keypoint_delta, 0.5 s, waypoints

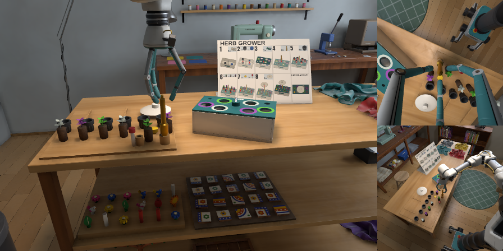R -84 245 754, 0 100 0, -100 0 -1, 42, tips 0 -27 200, 23 14 199, -24 13 200. Base. Camera 408, -1 41 91, 100 2 0

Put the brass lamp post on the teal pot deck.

R500601500495499499504499499t500500500i500500500m500500500
